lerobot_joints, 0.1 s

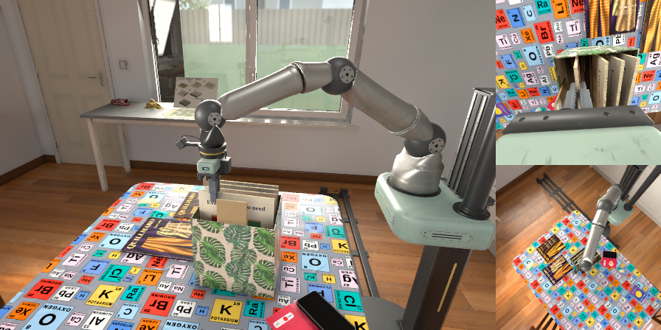R joints -17 53 15 57 -12 72 34, 653 280 284, -1 1 -100, -7 -100 -1, 6. Torso joints 583. Base. Camera 462 968 691, 13 -90 -40, -99 -15 0
{"j1.pos": -17.3, "j2.pos": 52.5, "j3.pos": 14.9, "j4.pos": 57.2, "j5.pos": -11.8, "j6.pos": 72.0, "j7.pos": 34.4, "grip.pos": 5, "t1.pos": 583.0, "forward.pos": 0.0, "left.pos": 0.0, "turn_left.pos": 0.0}

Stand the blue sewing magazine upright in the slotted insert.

{"j1.pos": -17.3, "j2.pos": 53.5, "j3.pos": 15.0, "j4.pos": 57.8, "j5.pos": -11.8, "j6.pos": 70.7, "j7.pos": 34.4, "grip.pos": 0, "t1.pos": 582.8, "forward.pos": 0.0, "left.pos": 0.2, "turn_left.pos": 0.0}
